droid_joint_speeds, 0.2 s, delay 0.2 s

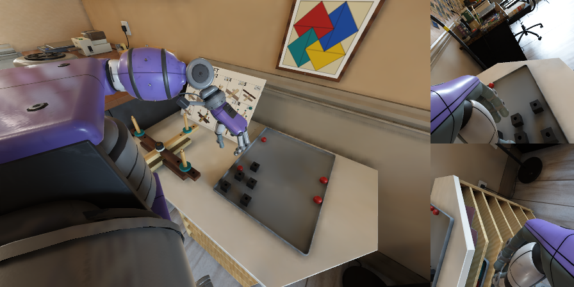R joints -32 37 -18 132 -144 4 -99, 171 -53 12, 23 96 -15, 70 -27 -66, 4, tips 15 37 125, 21 56 125, 4 56 125, -12 57 122. L joints 124 109 -96 125 113 -59 -46, 341 348 176, -1 0 -100, -58 82 0, 36, tips 15 -22 125, 24 -73 126, 7 -72 125, -10 -40 66. Torso joints 329. Base. Head 63 44. Camera 150 73 513, 33 64 -70, 89 -46 0

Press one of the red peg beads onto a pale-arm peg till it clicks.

[0.00, 0.00, 0.00, 0.00, 0.00, 0.00, 0.00, 0.96, 0.000, 0.000, 0.000, 0.000, 0.000, 0.000, 0.000, 0.000, 0.000, 0.000, 0.000, 0.000, -0.20, -0.50, 0.04, 0.04, -1.03, 0.37, 1.57, 0.62, 0.000, 0.000, 0.000, 0.000, 0.000, 0.000, 0.000, 0.000, 0.000, 0.000, 0.000, 0.000, 0.000, 0.000, 0.000, 0.00, 0.00, 0.00]
